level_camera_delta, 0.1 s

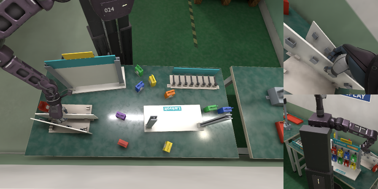R -393 814 167, 0 100 0, -1 0 -100, 23, tips 13 21 105, 20 57 105, 5 58 105, -8 34 56, -18 33 51. Base. Camera 920, 4 94 34, 100 -4 0

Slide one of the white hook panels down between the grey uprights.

R500500500500500500490t500506500i500496501m500495500r500500500l500500499 B500500500
